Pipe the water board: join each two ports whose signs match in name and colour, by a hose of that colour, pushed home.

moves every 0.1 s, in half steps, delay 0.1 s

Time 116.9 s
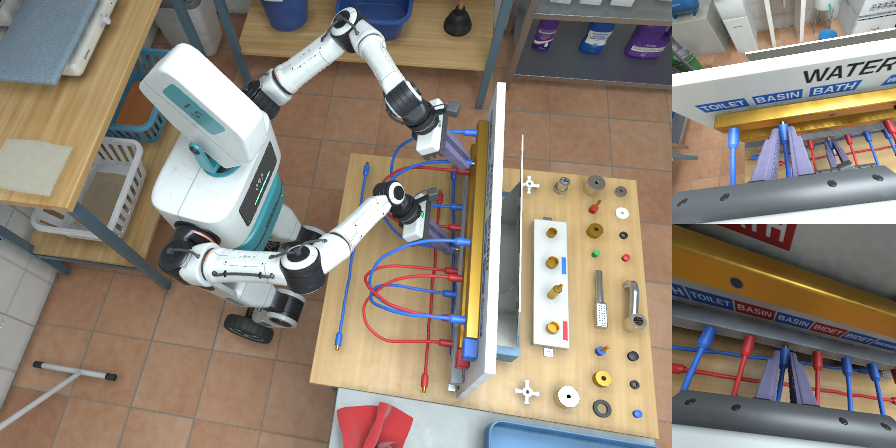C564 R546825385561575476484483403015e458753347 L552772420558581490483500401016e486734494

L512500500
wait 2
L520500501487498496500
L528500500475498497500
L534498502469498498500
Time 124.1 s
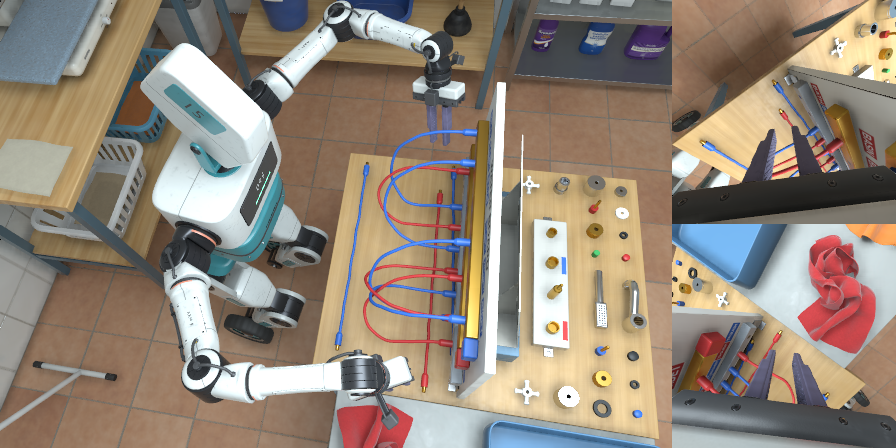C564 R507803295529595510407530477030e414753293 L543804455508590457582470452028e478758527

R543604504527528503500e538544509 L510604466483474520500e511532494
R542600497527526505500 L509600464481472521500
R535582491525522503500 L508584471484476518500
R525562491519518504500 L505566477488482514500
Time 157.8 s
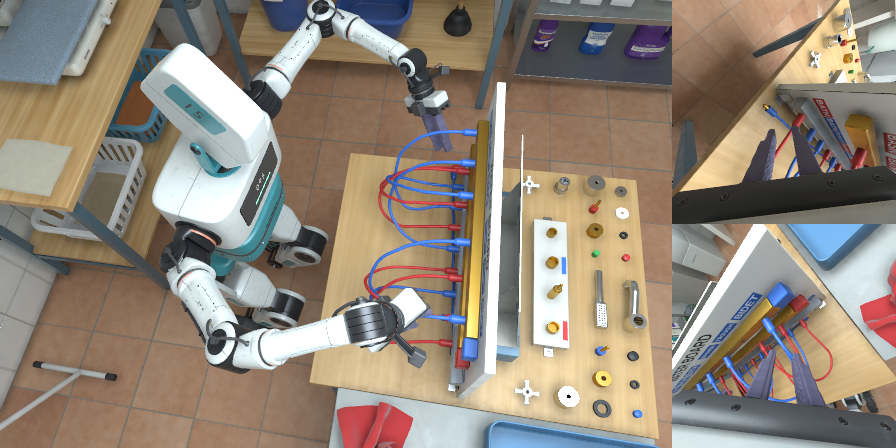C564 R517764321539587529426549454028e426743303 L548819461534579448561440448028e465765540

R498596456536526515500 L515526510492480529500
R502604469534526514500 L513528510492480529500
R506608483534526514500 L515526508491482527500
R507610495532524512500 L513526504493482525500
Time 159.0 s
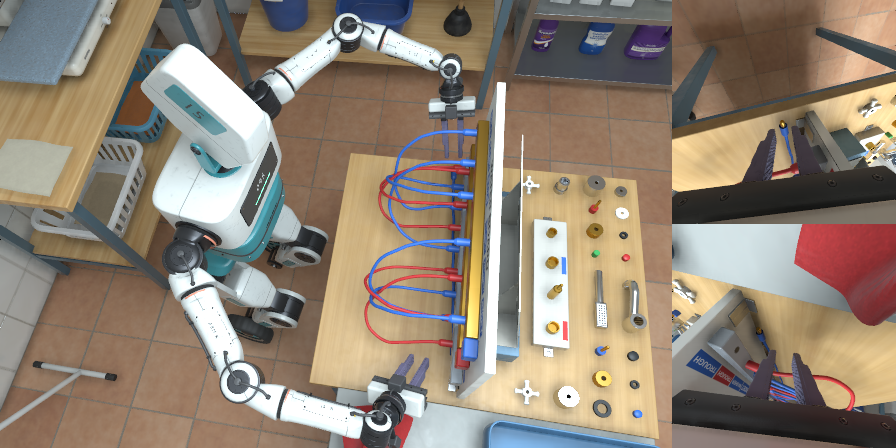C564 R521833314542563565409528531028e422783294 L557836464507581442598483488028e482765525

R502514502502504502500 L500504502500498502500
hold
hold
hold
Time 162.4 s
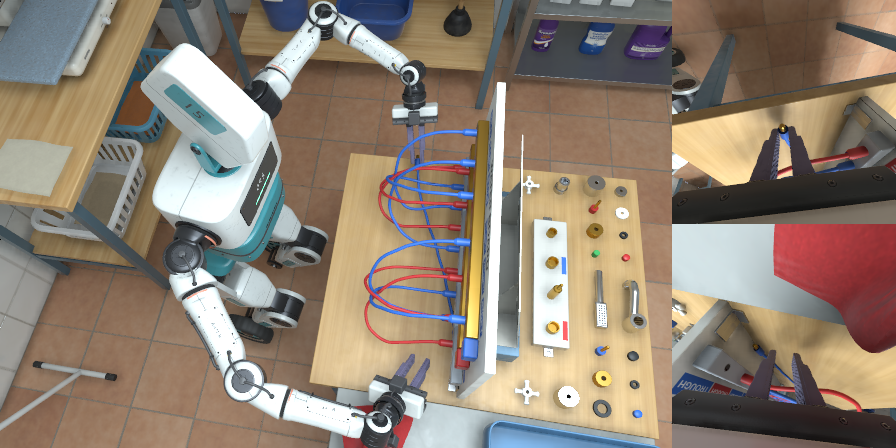C564 R522838314543562565410525536028e422786295 L527837463506581442599486490016e464768541

L403496527
L413496528
L449496529
L494498531
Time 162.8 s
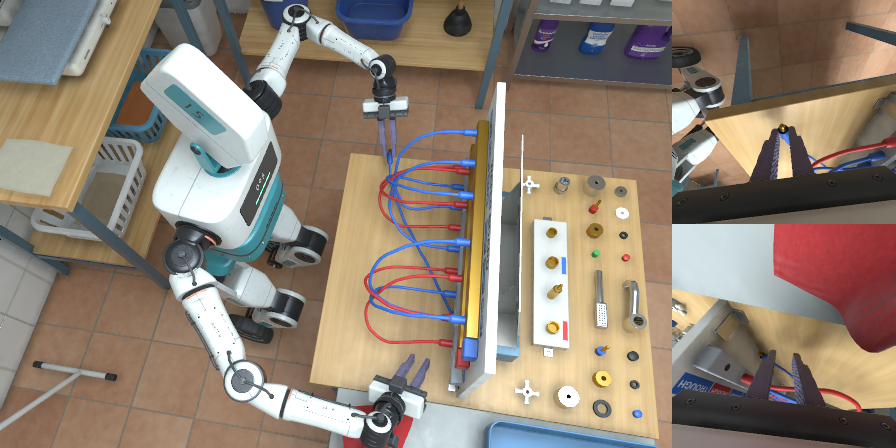C564 R522838314544562565410526536028e422786295 L508836469506581442599486490016e444777550

L545500534
L581500534
L597502530
L598502525
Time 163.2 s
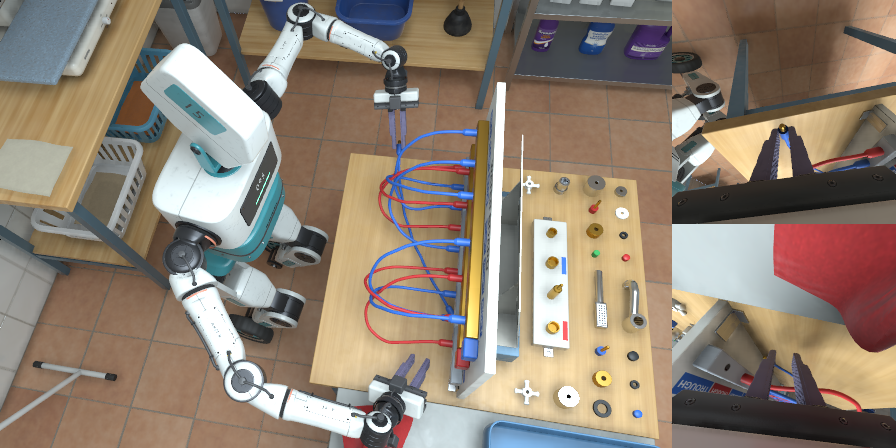C564 R522838314544562565410526536028e422786295 L519836476504581442599487489016e447775549

L601504517
L602506509e584468449
L599508503
L593508500
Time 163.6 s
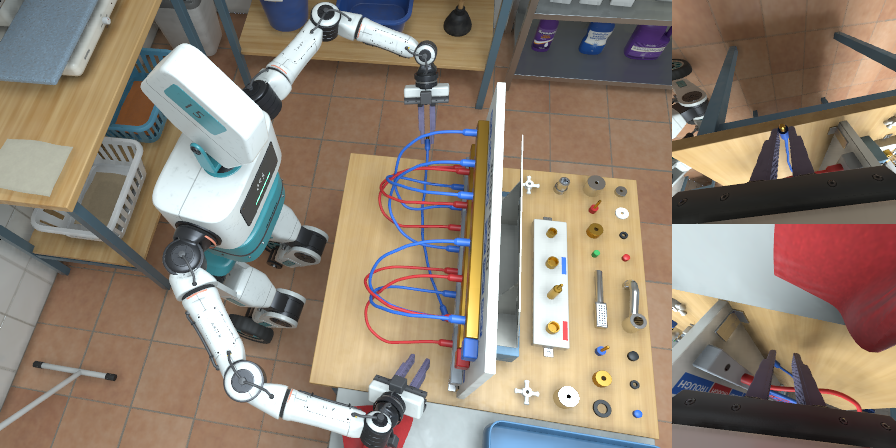C564 R522838314544562565410526536028e422786295 L542837479504581442599487489016e465768540

L569520491
L544526482
L520522471
L502514457
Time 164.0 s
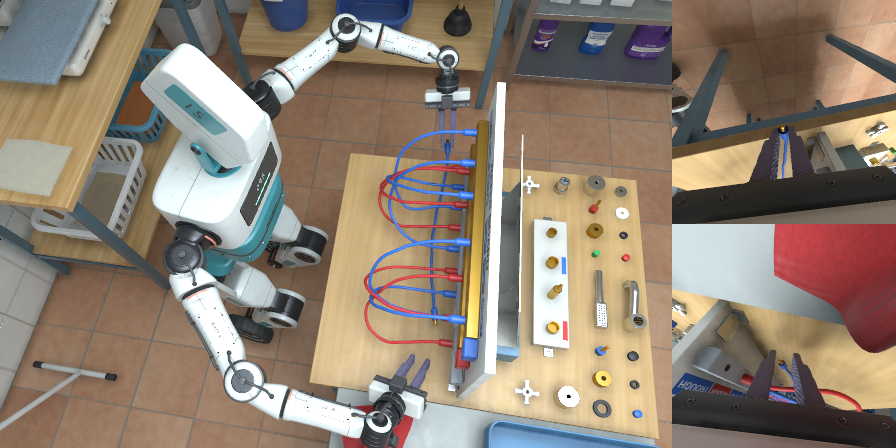C564 R522838314544562565410526536028e422786295 L555841477504581442599487489016e479768528

L493510448
L491506445
L491504447e505490491
L492502453e505490491
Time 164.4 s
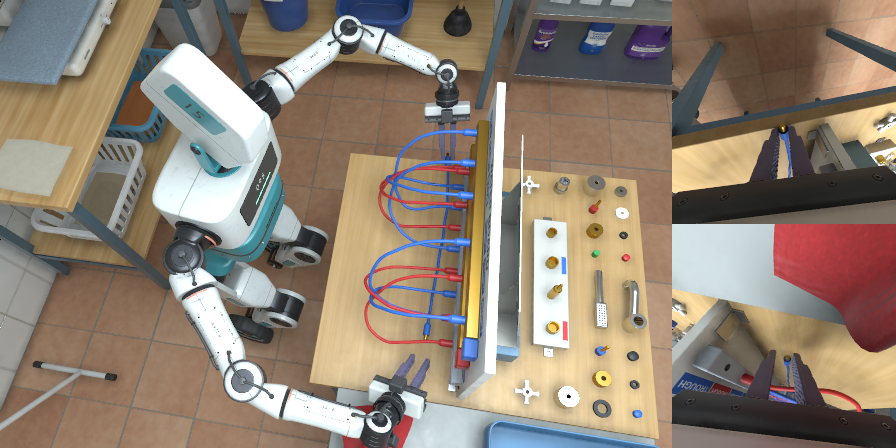C564 R522838314544562565410526536028e422786295 L554843465505581442599487490016e481768526

L494502467e503494494
L496502482
L499502492
hold
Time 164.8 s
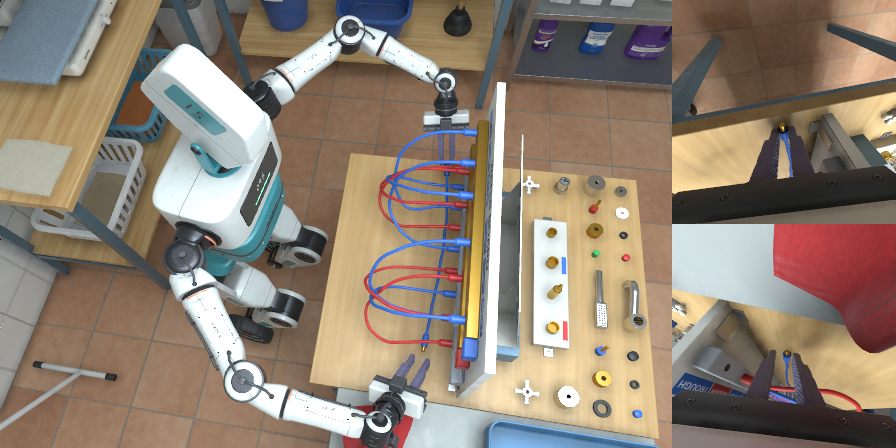C564 R522838314544562565410526536028e422786295 L552843459505581442599487490016e482767524

hold
R503502510500496500500
R505506524500492500500
R509510541500490500500
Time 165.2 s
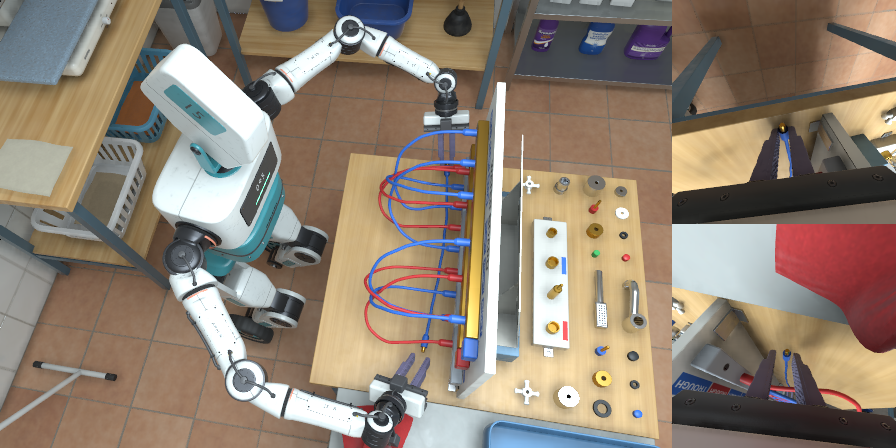C564 R522838316542562566409526534028e423786295 L552843459505581442599487490016e482767524

R512514549500488500500
R514516545500490500500
R512516529498494500500
R506512515
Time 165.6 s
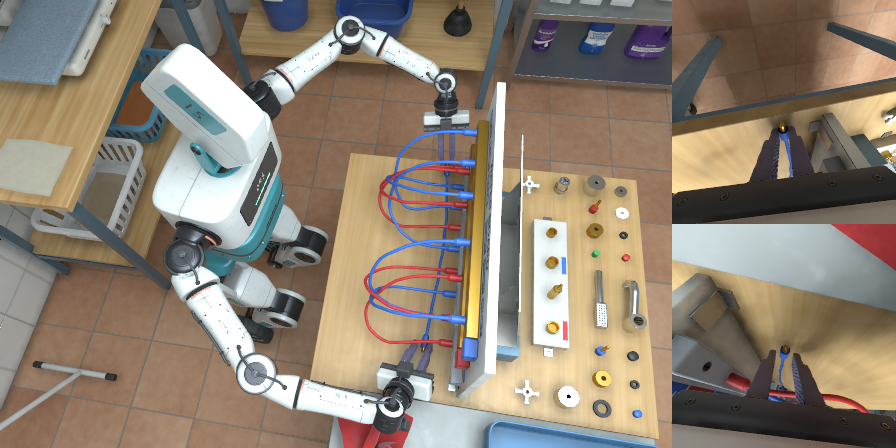C564 R525841325537562569407526527028e428788299 L552843459505581442599487490016e482767524

R503508508
hold
hold
R500500500500500500472
hold
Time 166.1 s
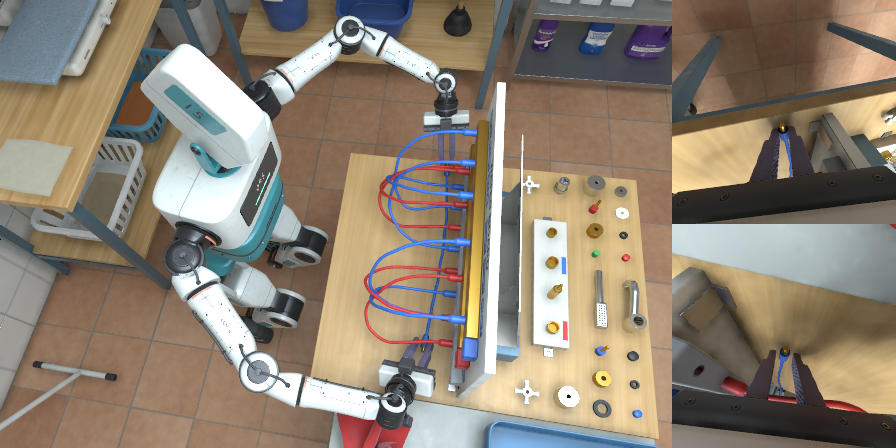C564 R525843327537562569407526526028e429788300 L552843459505581442599487490016e482767524

hold
hold
hold
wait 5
R498498500 L492500501
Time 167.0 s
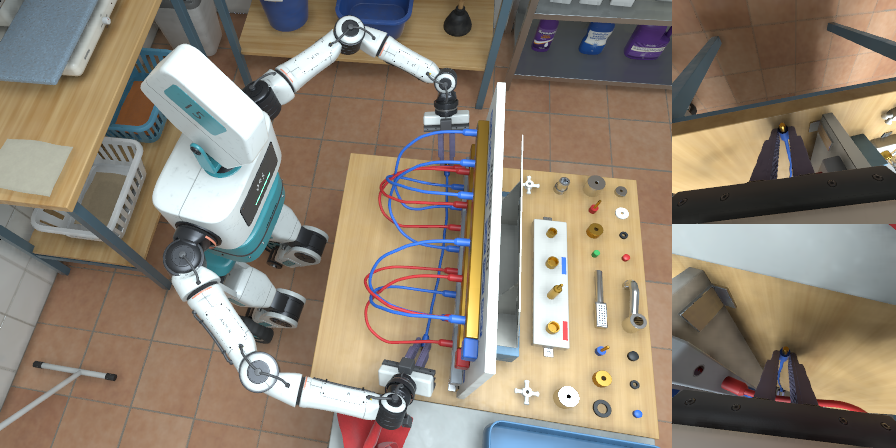C564 R525843327537562569407526526016e429788300 L552843459505581442599487490016e482767524

R494496501 L480498503
R480494501502498502500 L458494503
R460494499503498504500 L436492504500502502500
R432496501503496508500 L416494505501502504500
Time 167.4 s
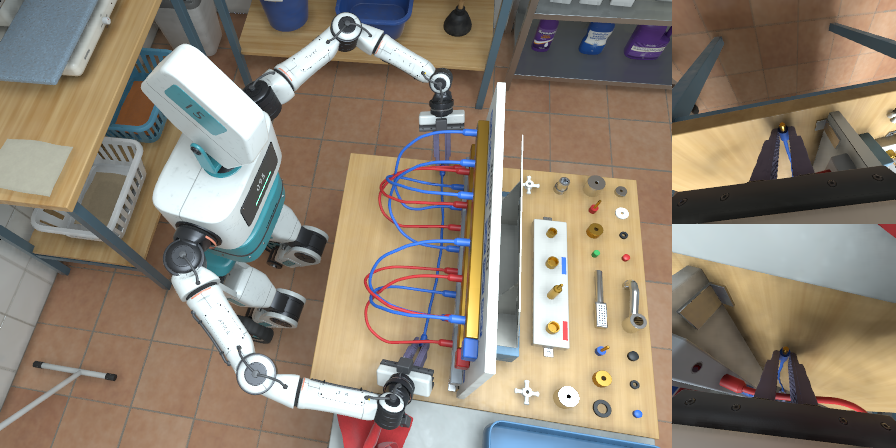C564 R523842327536562569407525526016e427788299 L547843459505581442599487490016e479766528

R409498502502494512500e432484460 L404498505501504508500
R398500503504494514500e429480463 L398500503501504508500e441518544
R394498504504494516500 L393502502501504508500
R391498502504492516500 L392502504499504510500
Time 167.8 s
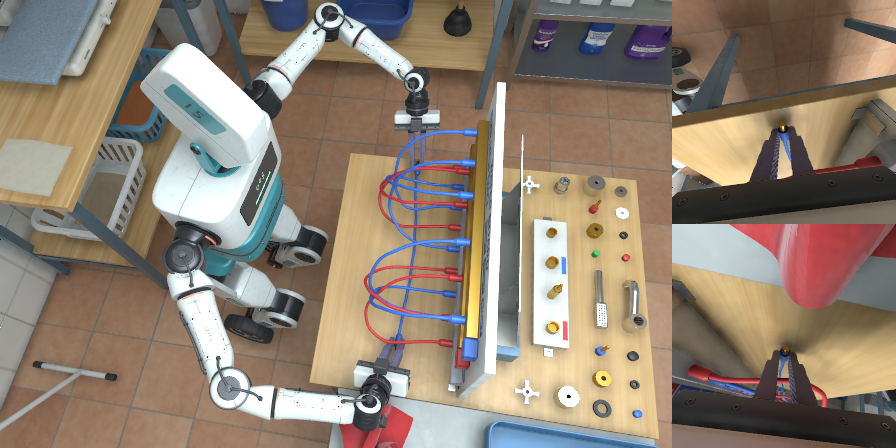C564 R505842327529564571404518523016e412785290 L527842460501582443599490488016e466768539

R393500502504492516500 L395500502499506510500
R396502504504492516500 L397502501501506510500
R402502503504492514500 L404502503501504508500
R426502502504494512500 L424504502501504506500
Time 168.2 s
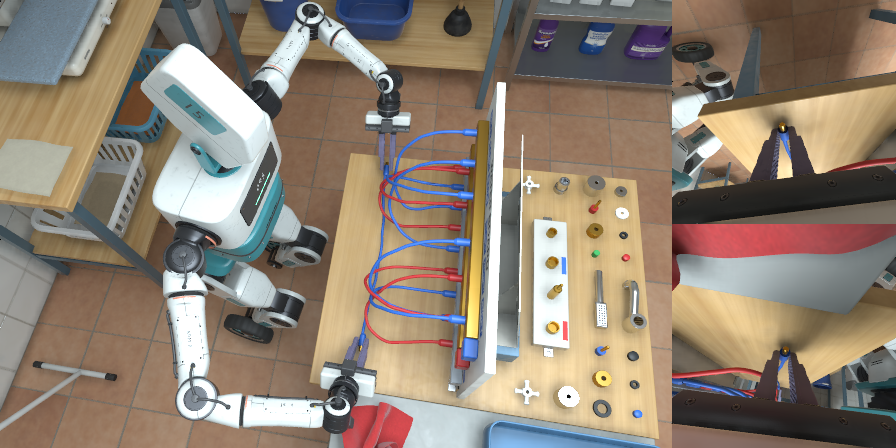C564 R481842328518565574402506519016e396783285 L503843461494582443599497485016e452774548

R452506500503496508512 L450506501501502506512
R478506501501498504500 L476506499501502504500
R492502501498498502500 L494504501502502502500
R500502500488500502500 L500504500510500499500
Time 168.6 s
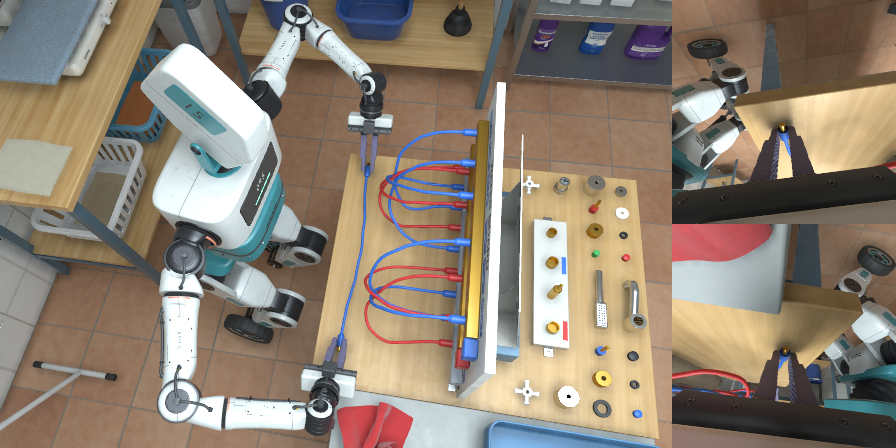C564 R469843328513564575401500517016e388782284 L491844461491582444599500484023e444777550

R502506502476500503500 L502504500518500498500
R500508502465500507500 L500504500530502496500
R500510502453500510500 L500506498542500495500
R500508502447500509500 L500506498545500492500
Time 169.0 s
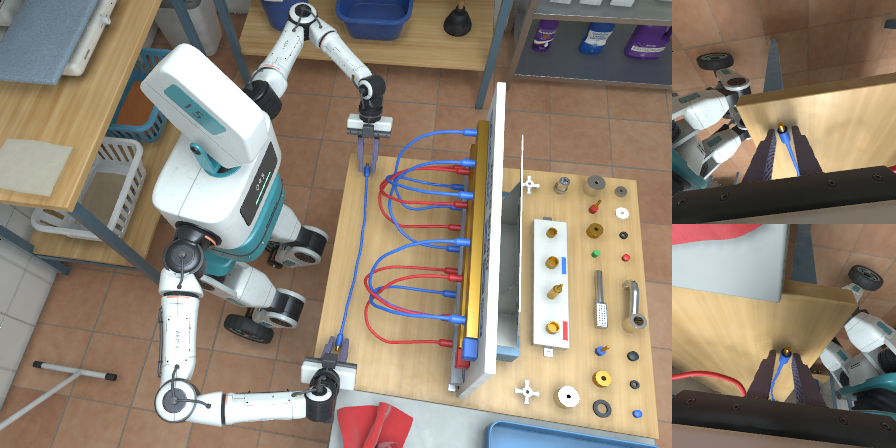C564 R469844329511577563401500516028e388779284 L491845461492589456599501483028e450774548

R500506500445500509500e541476503 L502502500545500490500e581454455
R500506500445500509500 L502502502545500492500
R502504498445500509500 L502502502545500492500
R500504498445500509500 L498502500545500492500
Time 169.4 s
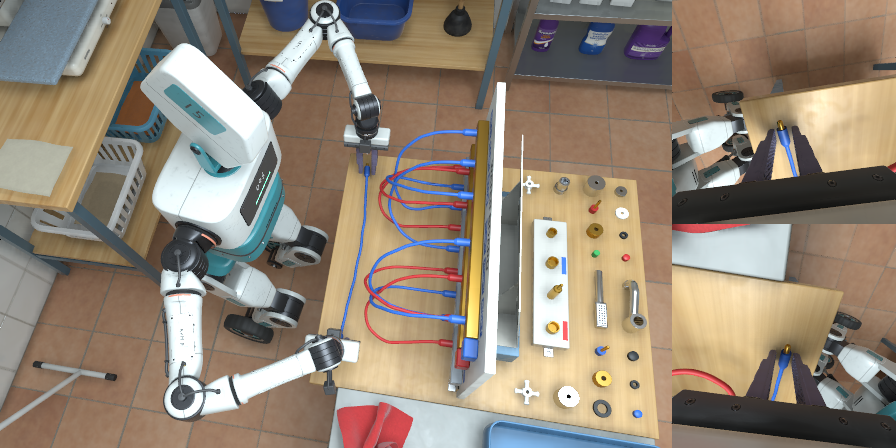C564 R469845329504596526401500516028e397775285 L492845461498599490599500483028e468765537

R500500498445500509500 L498498500545500492500e581452397
R500498498445500509500 L500496500546500494500
R502496498444500507500 L500496500546500494500
R500496500447500509500e598480556 L500496500545500492500
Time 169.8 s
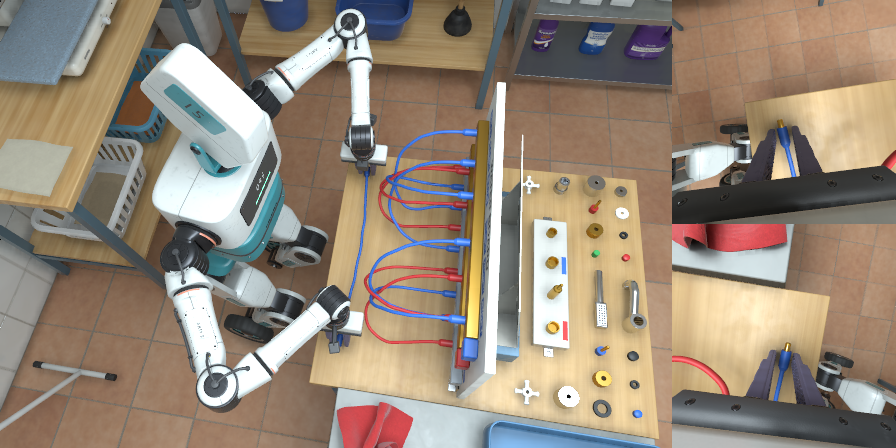C564 R469846329497599484401500516028e415771290 L491845461504597525599500483028e486755515

R500494502447500509500e600464570 L500494498543500492500
R500492502453500508500e591452579 L500494498539500493500
R500492502461500507500e572460573 L498496500531500494500
R500496500474500503500e543474549 L498498500520500497500
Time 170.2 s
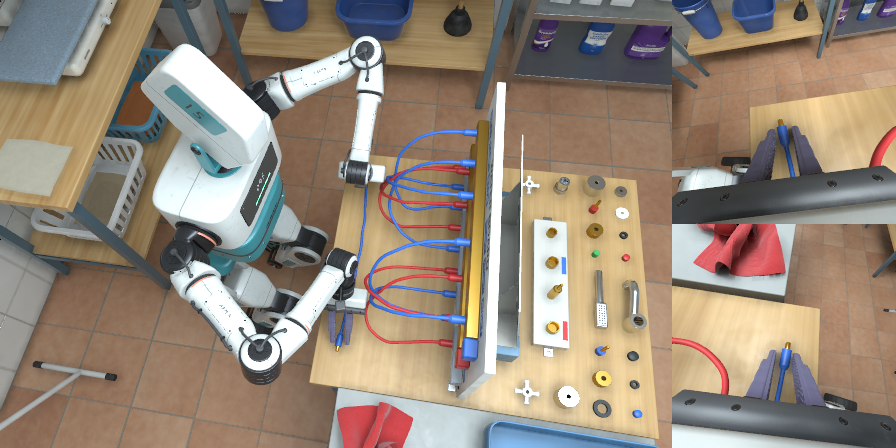C564 R470844329491584446401500516028e437764305 L492844461509582556599500483028e496753489

R498498500490500501500e517482524 L500498498510500499500
Re505490509
R500500502500500500500
hold
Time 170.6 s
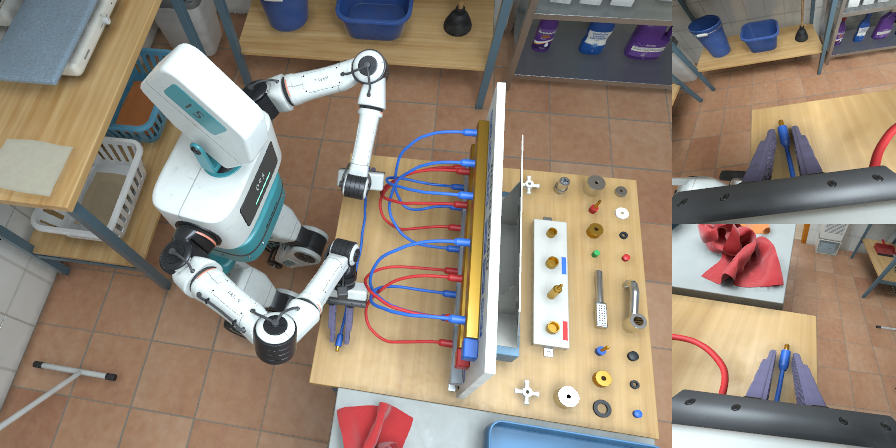C564 R469843329490577436401500516028e443760312 L491844461511576564599500484028e497754481

hold
R500502500500504500500 L500502500500496500500
R498504500500506502500 L500502498500492500500
R498504500502508502500 L500504498500488502500
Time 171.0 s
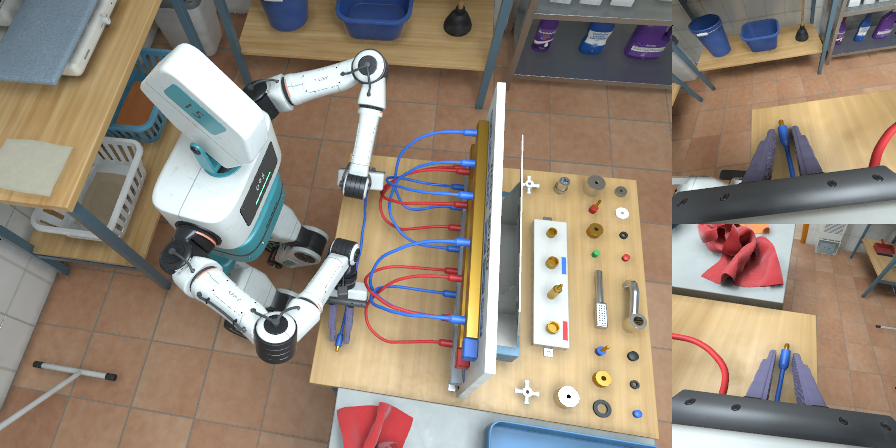C564 R469844329489576436402500517028e443760313 L491844461510576564599500485028e497754481

R498504500502508500500 L500504498500486502500
R500504500500506500500
hold
hold
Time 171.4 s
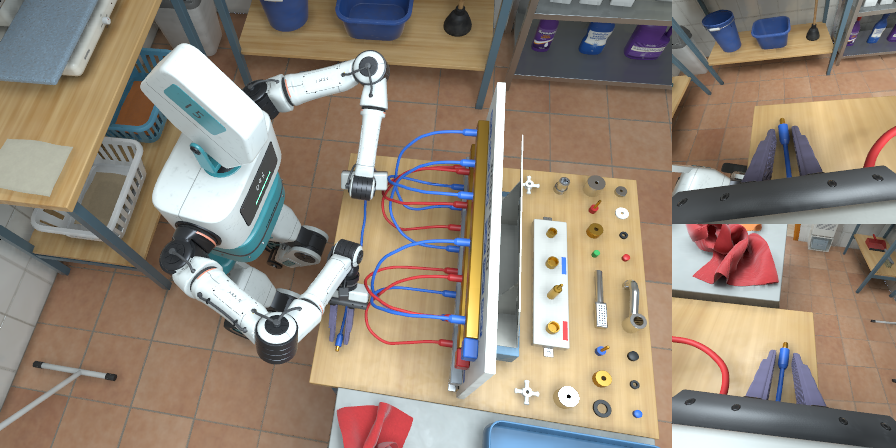C564 R469844329486577438402500522028e443761313 L491844460504576564600501493028e497755481

R500500500500502502472 L500500500500498500472
hold
hold
hold
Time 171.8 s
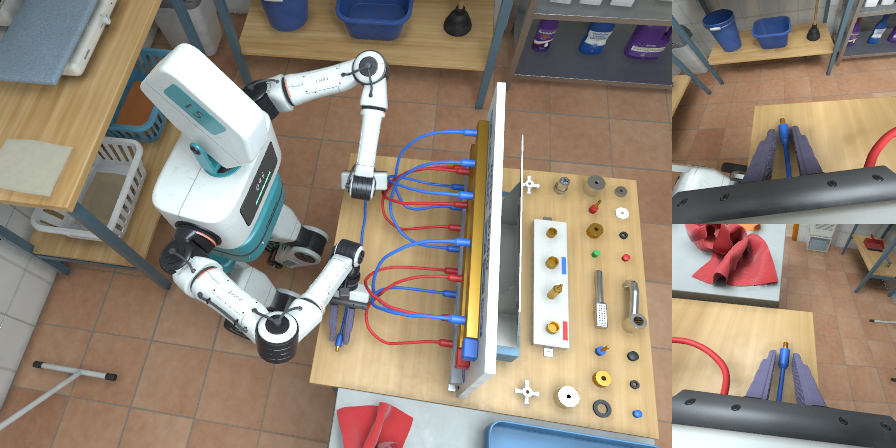C564 R469844329485577438403500523022e444761313 L491844460504577564600500493028e497755481

hold
hold
hold
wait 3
R500490498e498486502 L500490500
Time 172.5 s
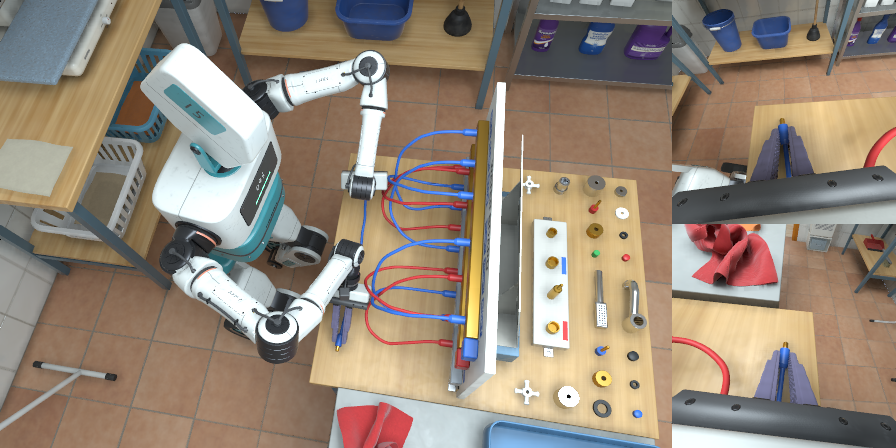C564 R469844329485577438403500523015e444761313 L491844460504577564600500493016e497755481

R500478498500500500500e497470504 L500478500500502500500
R500454498500496500500e491452505 L500454502500506500500
R501434496500492500500 L500430500498512500500
R507430489502484500500 L497412490496522501500e476436515
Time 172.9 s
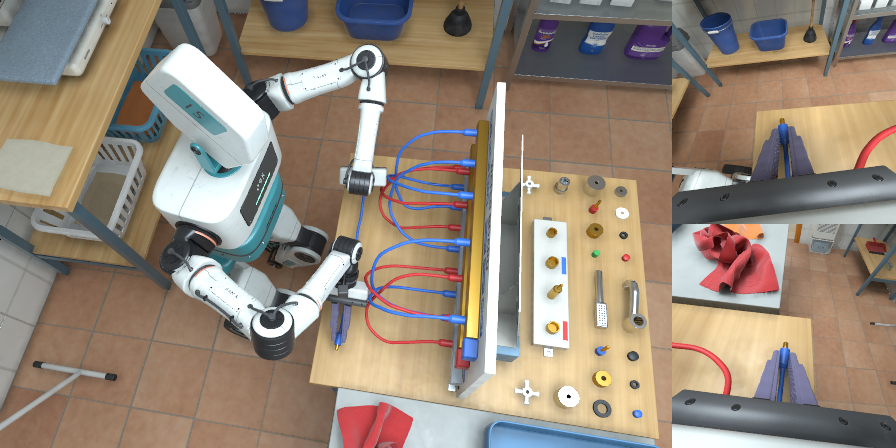C564 R469837329487577437402500520015e442755314 L491837460507577563599500489015e496752483

R514438480504474497500 L495404474494532499500e464414503
R523458473505464493500 L492402455489538495500e458414500
R528474470507460491500 L492404441485540496500e447412499
R532482470505460489500 L497408428483540496500e449424495
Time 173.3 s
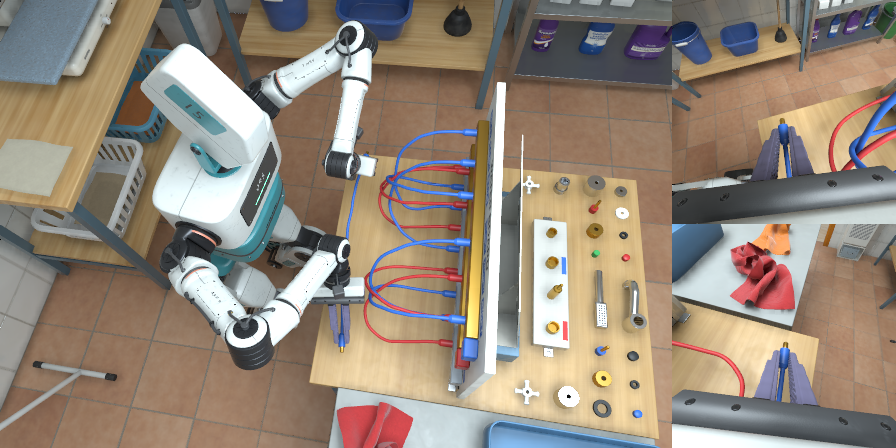C564 R473825324504579439400503497015e433746308 L490815453524581553593496464016e488735485

R533486474505460489500 L502412419485540496500
R535490477507460491500e437516454 L507418414487540494500
R538490479507462491500 L510422410487538494500
R538492481507464491500 L514426405487536494500
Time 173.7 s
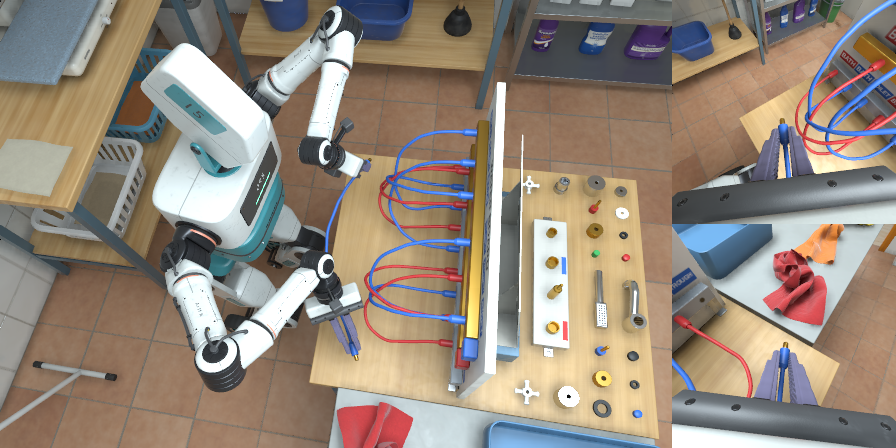C564 R481823318528581448406511468015e419747297 L490796435541585534578487438016e480722483

R540492485505464491500 L520430405489536493500
R540494485505464491500 L525432402491534493500e486484468
R543494486505464491500 L527436400493534491500e485486462
R545496488505464491500 L531440397493534491500e491492459
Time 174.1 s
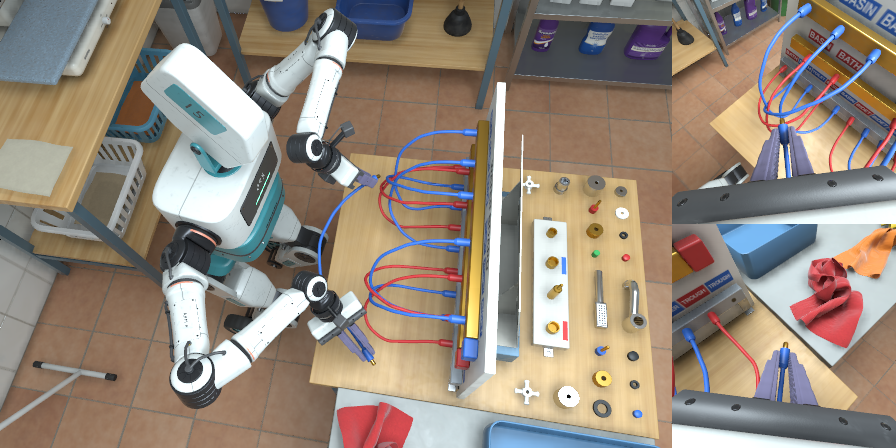C564 R490821314546580462420519444015e407751290 L495780413551584515558479421016e476718477

R545496488505466493500 L537446396493534491500
R547498488505466493500 L541452396493534491500
R547498490505466493500 L545458393494534489500
R549498492505466493500 L548466393496534488500
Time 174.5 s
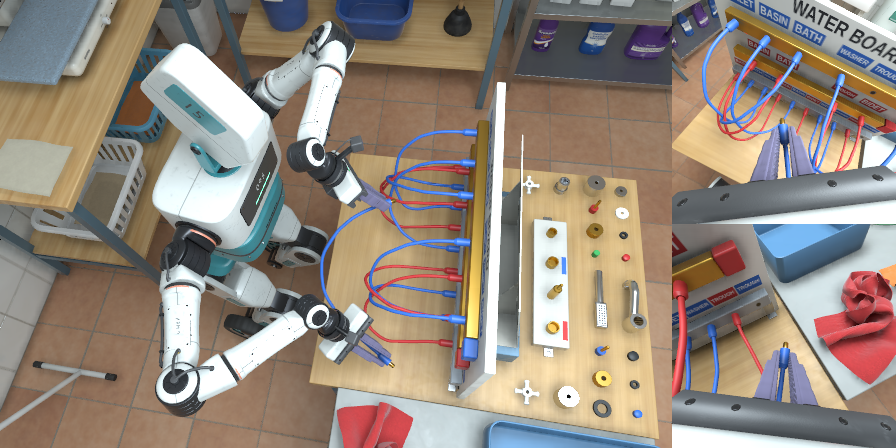C564 R500820312558579479439525425015e398756287 L503768390559581497534472410016e475717467

R551500491505464493500 L553474394497534490500
R551502491503464494500 L559486395495536491500
R551502491503466492500 L563498397495536491500
R552504493503466494500 L566510401495534491500
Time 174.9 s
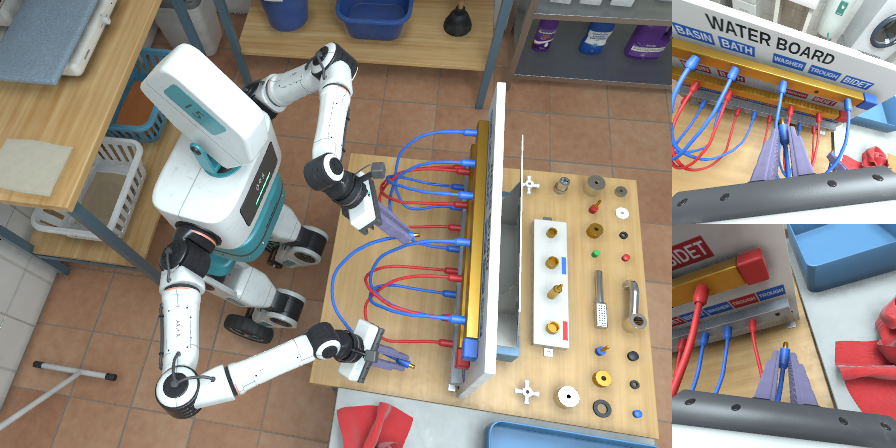C564 R512820310565576499462531413015e397759286 L515763366561577480507469405016e476722455

R552508493503468494500e527506505 L565522409495532493500
R552516493501476494500e535506507 L562534431495524495500
R546522494499486496500 L555538455496516497500
R532520496500492498500 L539530477
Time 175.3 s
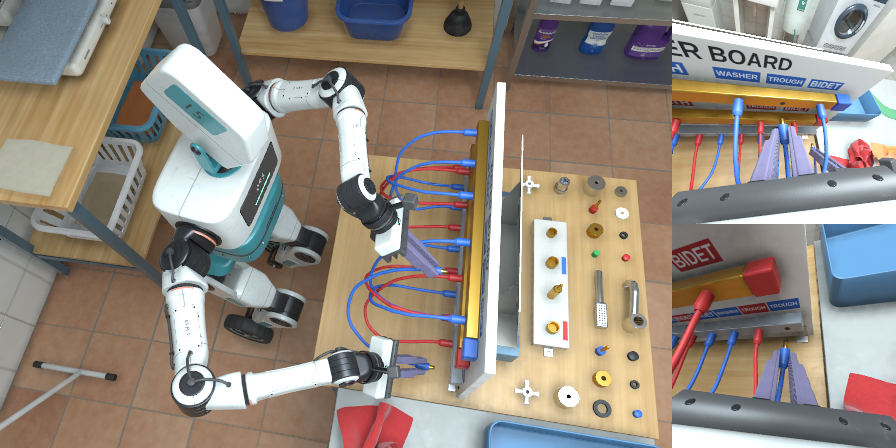C564 R523823308567573514482534408015e403761287 L529769348559573466486467407016e479731446

R518514498 L521520493
R508506499 L508510499
R502502500
hold
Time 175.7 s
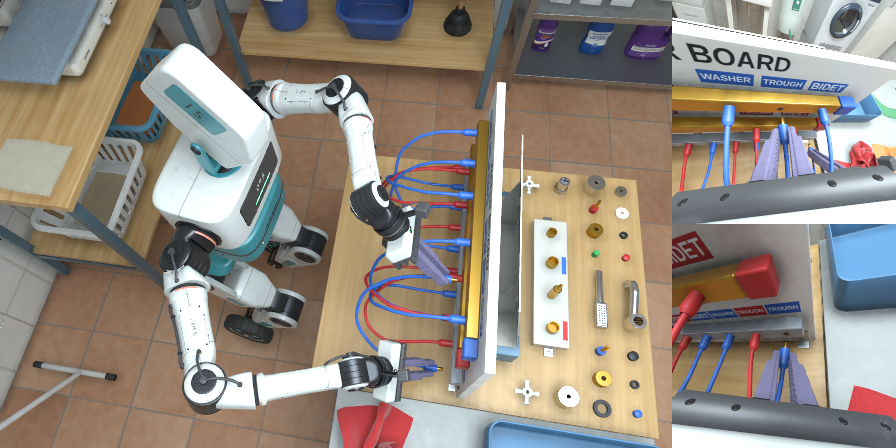C564 R527826308567573516484534407015e408763288 L533772346558573464484466407016e481735444

hold
R508498499 L508498501
R516496498 L516494500498502500500
R518498500 L516496498
R514500498 L514496500
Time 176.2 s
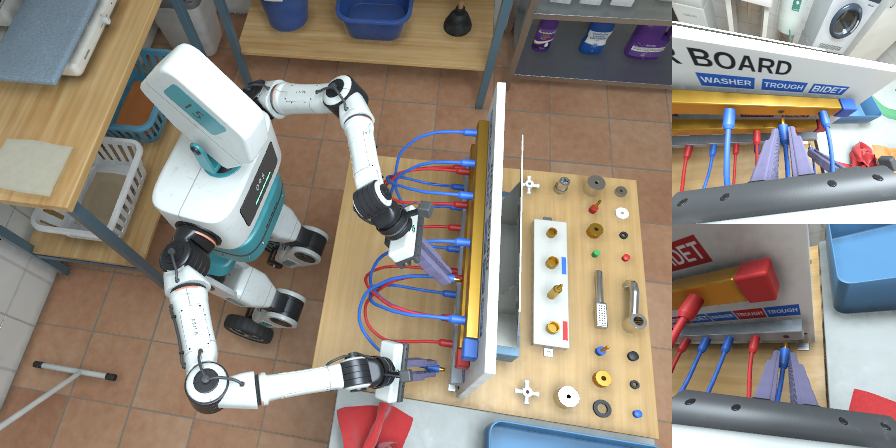C564 R529826307567573516484534407015e410763289 L535772346558573463484466407016e482736444

hold
R502498500 L502500500
hold
hold
hold
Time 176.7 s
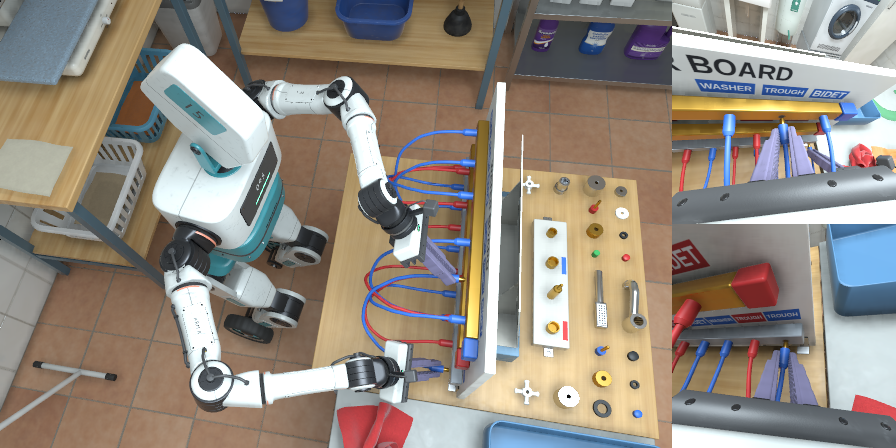C564 R530826307567573516484534407015e412763289 L537771346558572463484466408016e482736444

R502500502 L502500500
R508500499 L508500499
R512500498 L512502498
R516498498500500498500 L516502500
R518498496 L518498502500498498500
